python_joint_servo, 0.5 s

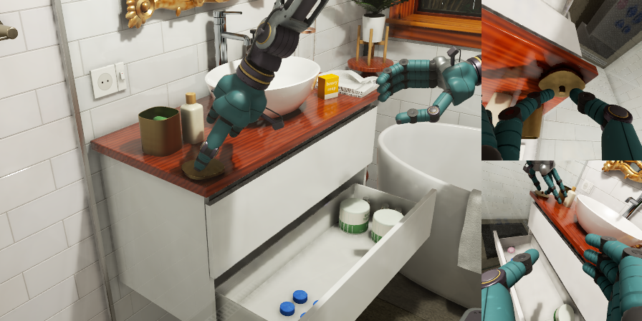R joints 49 50 20 139 -64 -46 35, 592 -85 584, 66 68 -32, 74 -55 38, 100, tips 0 -66 232, 37 63 235, 0 63 235, -37 63 235. L joints -8 48 -34 98 -34 5 -41, 835 465 550, 45 25 -86, -49 87 0, 33, tips 0 32 232, 37 -164 206, 0 -29 234, -37 -164 206. Torso joints 189. Camera -1 1294 1104, 59 -68 -44, -76 -65 -3
right.servo_j([0.857, 0.877, 0.348, 2.420, -1.119, -0.806, 0.604])
right.gripper.move(0.100)
right.move_thumb(0.000, -0.066, 0.232)
right.move_index(0.037, 0.063, 0.235)
right.move_middle(0.000, 0.063, 0.235)
right.move_ring(-0.037, 0.063, 0.235)
left.servo_j([-0.135, 0.838, -0.596, 1.704, -0.601, 0.081, -0.707])
left.gripper.move(0.033)
left.move_thumb(0.000, 0.032, 0.232)
left.move_index(0.037, -0.164, 0.206)
left.move_middle(0.000, -0.029, 0.234)
left.move_ring(-0.037, -0.164, 0.206)
torso.move(0.189)

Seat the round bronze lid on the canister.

right.servo_j([0.857, 0.877, 0.348, 2.420, -1.120, -0.806, 0.605])
right.move_ring(-0.037, 0.063, 0.234)
left.servo_j([-0.136, 0.844, -0.600, 1.704, -0.600, 0.073, -0.705])
left.move_thumb(0.000, 0.033, 0.232)
